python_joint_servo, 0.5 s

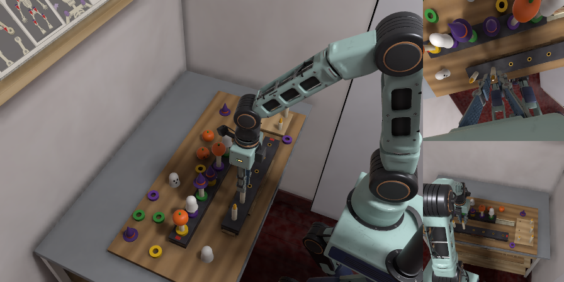R joints -14 10 3 126 0 44 10, 380 109 140, 0 1 -100, 13 -99 -1, 20. Torso joints 284. Base. Camera 90 715 1035, 38 -57 -73, -84 -54 -1
arm.servo_j([-0.248, 0.180, 0.053, 2.191, -0.004, 0.771, 0.174])
arm.gripper.move(0.020)
torso.move(0.284)
base.move(0.000, 0.000, 0.000)

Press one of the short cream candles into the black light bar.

arm.servo_j([-0.208, 0.097, 0.033, 2.151, 0.005, 0.893, 0.109])
arm.gripper.move(0.030)
